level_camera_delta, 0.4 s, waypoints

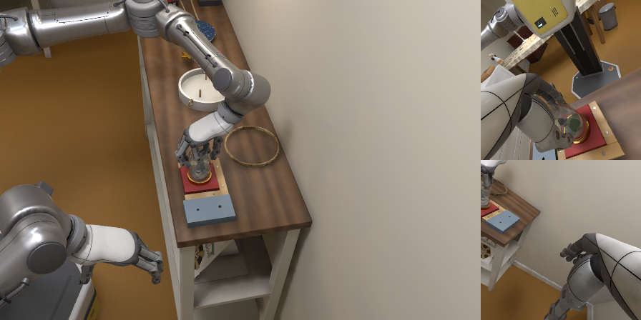R -153 791 449, 0 100 0, 98 0 19, 104, tips 9 -10 133, 25 112 135, 7 113 135, -11 113 131. L -28 900 839, 0 100 -2, 93 1 37, 51, tips 13 -18 134, 26 -84 135, 7 -86 135, -11 -47 60. Camera 995, 6 73 68, 100 -8 0

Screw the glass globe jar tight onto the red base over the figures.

R500500500 L502500499501560500485t500481496i499511499m500508499r500500500
